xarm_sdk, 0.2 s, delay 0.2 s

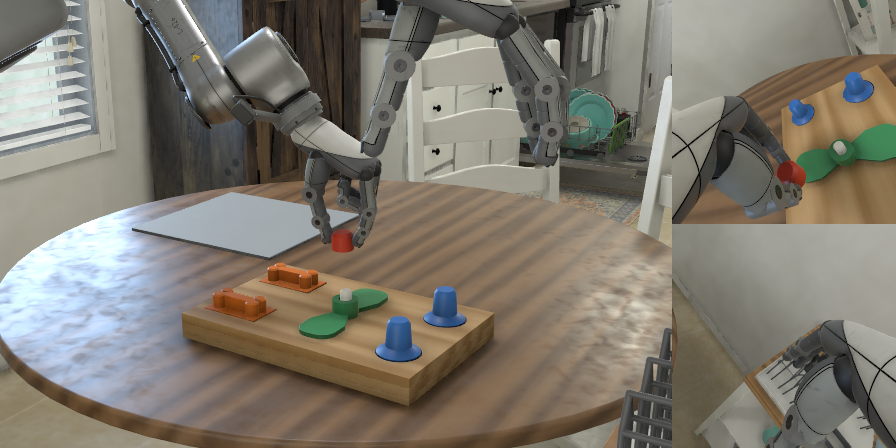R 562 -412 329, -1 0 -100, 87 -50 -1, 104, tips 9 -10 133, 25 112 135, 7 113 135, -11 113 131. L 646 24 116, -1 0 -100, -78 62 1, 12, tips 15 -30 134, 16 -69 135, 7 -49 67, -12 -46 60. Base. Camera 242 -993 470, 34 89 -30, 93 -36 -1
right.set_servo_cartesian([562.0, -411.6, 328.9, -179.7, 0.1, 60.0])
right.set_gripper_position(850)
right.move_thumb(8.8, -10.0, 133.1)
right.move_index(24.9, 112.3, 134.9)
right.move_middle(6.5, 112.7, 135.3)
right.move_ring(-11.4, 113.1, 131.3)
left.set_servo_cartesian([645.6, 24.1, 115.6, 179.6, 0.0, -128.3])
left.set_gripper_position(99)
left.move_thumb(15.2, -30.4, 134.0)
left.move_index(16.4, -68.6, 135.4)
left.move_middle(7.1, -48.8, 67.5)
left.move_ring(-11.5, -46.2, 60.1)
base.move(0.0, 0.0, 0.0)

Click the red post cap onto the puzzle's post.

right.set_servo_cartesian([561.9, -411.9, 328.7, -179.7, 0.1, 60.0])
right.move_thumb(8.8, -9.9, 133.1)
left.set_servo_cartesian([625.9, -37.5, 101.0, 179.8, -0.3, -128.4])
left.set_gripper_position(0)
left.move_thumb(16.2, -48.4, 129.0)
left.move_index(19.2, -51.2, 130.0)
left.move_middle(7.1, -47.9, 68.2)
left.move_ring(-11.5, -45.8, 60.6)
base.move(0.2, 0.1, 0.0)
